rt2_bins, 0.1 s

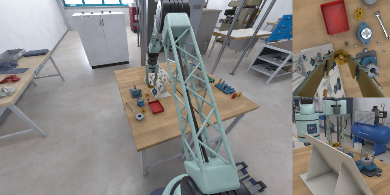R 947 -190 179, 1 1 -100, 35 94 1, 49. Camera 59 182 858, 70 -25 -66, -34 -94 0

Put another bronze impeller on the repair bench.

0 116 115 125 128 128 128 197
